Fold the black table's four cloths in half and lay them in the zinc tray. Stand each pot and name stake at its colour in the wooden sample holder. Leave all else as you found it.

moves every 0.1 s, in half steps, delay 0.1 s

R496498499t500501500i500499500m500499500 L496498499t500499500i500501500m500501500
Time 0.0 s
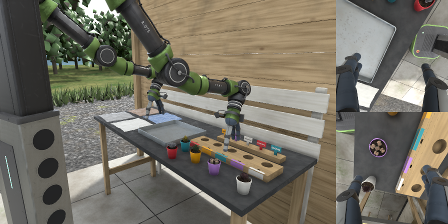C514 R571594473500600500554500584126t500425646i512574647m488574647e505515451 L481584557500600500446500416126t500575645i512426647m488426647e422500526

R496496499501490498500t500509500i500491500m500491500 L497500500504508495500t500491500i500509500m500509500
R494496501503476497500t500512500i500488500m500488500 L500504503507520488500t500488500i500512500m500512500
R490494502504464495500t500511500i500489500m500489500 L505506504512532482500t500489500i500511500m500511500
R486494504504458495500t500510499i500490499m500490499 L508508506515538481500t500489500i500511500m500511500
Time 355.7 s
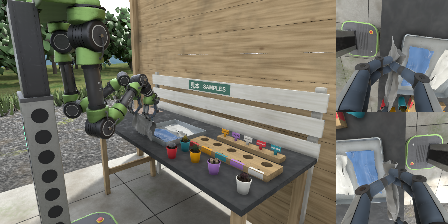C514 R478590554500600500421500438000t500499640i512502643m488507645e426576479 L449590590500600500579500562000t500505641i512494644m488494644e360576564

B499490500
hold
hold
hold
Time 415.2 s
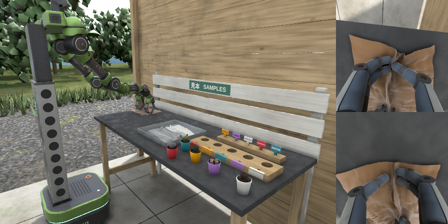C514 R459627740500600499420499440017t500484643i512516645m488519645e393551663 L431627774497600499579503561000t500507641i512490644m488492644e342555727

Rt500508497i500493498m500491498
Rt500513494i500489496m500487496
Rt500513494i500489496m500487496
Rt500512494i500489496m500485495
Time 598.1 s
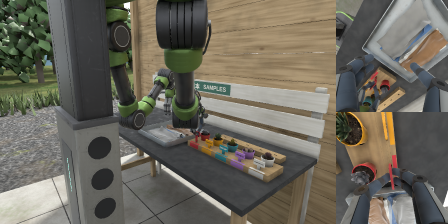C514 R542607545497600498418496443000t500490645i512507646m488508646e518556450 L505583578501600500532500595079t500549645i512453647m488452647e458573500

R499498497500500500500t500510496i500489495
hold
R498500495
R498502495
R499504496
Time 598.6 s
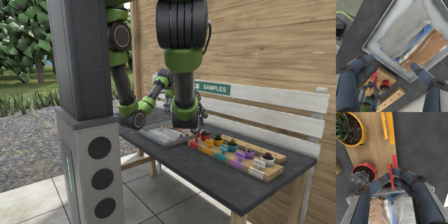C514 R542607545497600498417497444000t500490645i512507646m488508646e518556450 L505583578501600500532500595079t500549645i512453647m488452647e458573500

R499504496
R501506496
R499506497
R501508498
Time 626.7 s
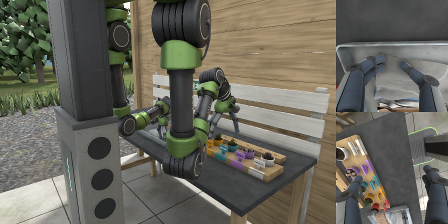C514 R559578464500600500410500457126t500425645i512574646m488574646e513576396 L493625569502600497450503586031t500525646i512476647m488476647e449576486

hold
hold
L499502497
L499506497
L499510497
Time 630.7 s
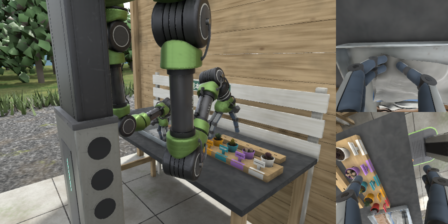C514 R559578463500600500410500457126t500425645i512574646m488574646e513576396 L493626569500600500450500586015t500515642i512483645m488483645e449576486

Lt500508504i500495503m500495503
L499502497t500506503i500496502m500496502
L499504497t500499501i500502501m500501501
Lt500491498i500506499m500506499
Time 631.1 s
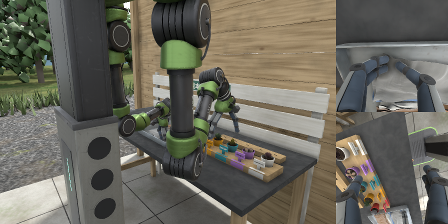C514 R559578463500600500410500457126t500425645i512574646m488574646e513576396 L492626569500600500450499586014t500516644i512485645m488484645e449576485

Lt500493498i500505499m500505499
Lt500492497i500506498m500506498
Lt500497500i500503500m500503500
Lt500496499i500505499m500505499
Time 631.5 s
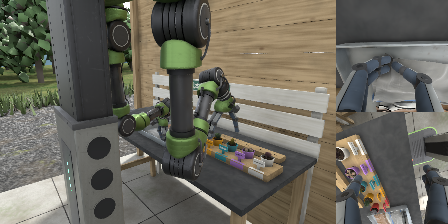C514 R559578463500600500410500457126t500425645i512574646m488574646e513576396 L493626569500600500450500586000t500507641i512491644m488490644e449576485

hold
Lt500499500i500501500m500502500
L499504497t500501501i500499501m500499501
Lt500503502i500498502m500498502
Lt500504502i500497502m500497502
Lt500500501i500499501m500500501
Lt500496499i500502500m500502500
Lt500491496i500507498m500507498
Lt500486492i500511495m500511495
Lt500480488i500516492m500516492
Lt500479487i500516492m500517492
Li500516492
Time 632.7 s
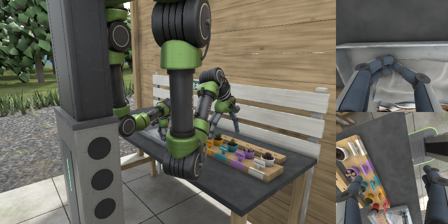C514 R559578463500600500410500457126t500425645i512574646m488574646e513576396 L493627569500600500450499586000t500505641i512495643m488494643e449576485

L498504499
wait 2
L498498499
L498496499
L498492499
L501488498t500479487i500516492
L501484498
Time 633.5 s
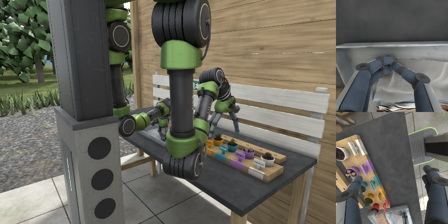C514 R559578464500600500410500457126t500425645i512574646m488574646e513576396 L492626569499600500450500586000t500505641i512495643m488494643e449576485

L504482501
L505482504
L505482504
L505482504498498499500
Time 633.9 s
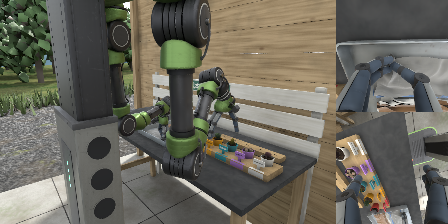C514 R559578463500600500410500457126t500425645i512574646m488574646e513576396 L493623569500600500450499586000t500505641i512495643m488494643e449576486

L508482503
L509482505500498500500
L509482505500498500500
L510484508500496500500
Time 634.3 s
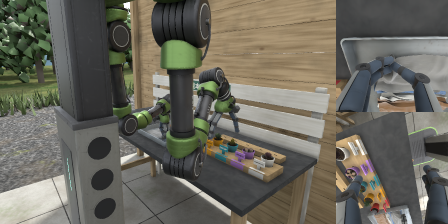C514 R559578464500600500410500457126t500425645i512574646m488574646e513576396 L495620570500600500449500586000t500505641i512495643m488494643e450576488

L512486508
L514488509
L514488509500498500500
L516488510
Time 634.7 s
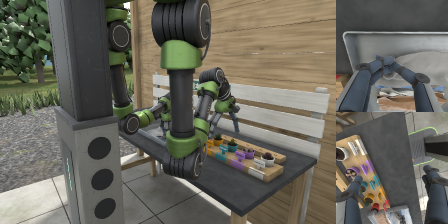C514 R559578464500600500410500457126t500425645i512574646m488574646e513576396 L497618572500600500447500585000t500505641i512495643m488494643e452575490

L514488509501498498500
L514488509501498498500
L514490509500496500500
L516494510
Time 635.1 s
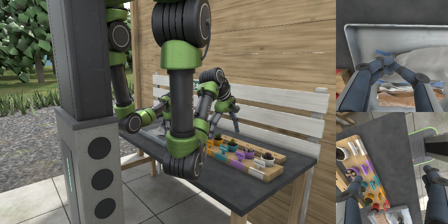C514 R559578464500600500410500457126t500425645i512574646m488574646e513576396 L499616574500600500446500584000t500505641i512495643m488494643e454575493

L516496510
L514496509
L514496507503498499500
L513498506
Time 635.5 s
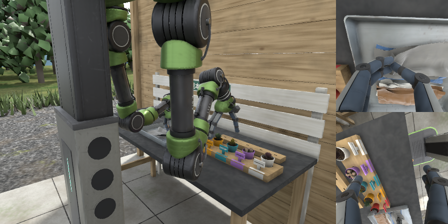C514 R559578464500600500410500457126t500425645i512574646m488574646e513576396 L502616576500600500445500584000t500505641i512495643m488494643e457574495

L513498506
L510498508500498500500
L509496505
L505498504
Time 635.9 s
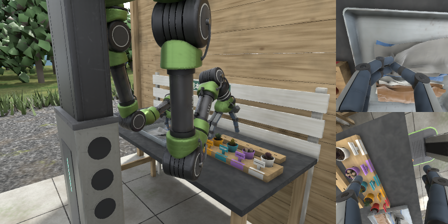C514 R559578463500600500410500457126t500425645i512574646m488574646e513576396 L504616577500600500444500583000t500505641i512495643m488494643e459574497

hold
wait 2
L499500497500498500500
L497504497500496500500
L495506496500492500500
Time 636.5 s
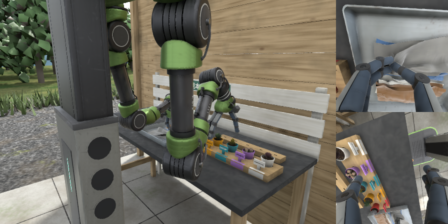C514 R559578463500600500410500457126t500425645i512574646m488574646e513576396 L505616577500600500444500583000t500504641i512495643m488494643e459573498

L493508496500490500500
L492510493500490500500
L492510493500490500500
L492512493500490500500
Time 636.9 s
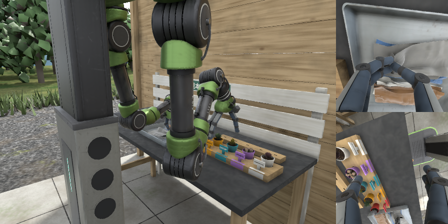C514 R559578464500600500410500457126t500425645i512574646m488574646e513576396 L504617577500600500440500580000t500504641i512495643m488494643e459573498

L491512495500488500500
L492512493500488500500
L492510493500490500500m500516492
L492510493500490500500
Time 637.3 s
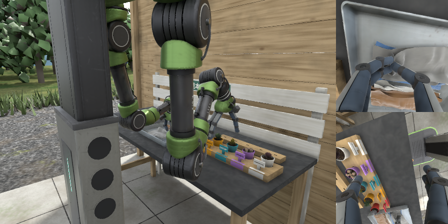C514 R559578463500600500410500457126t500425645i512574646m488574646e513576396 L503620576500600500435500576000t500504641i512495643m488495643e459574497

L490510492500490500500
L490510492500490500500
L491510495501492498500
L493510496500492500500
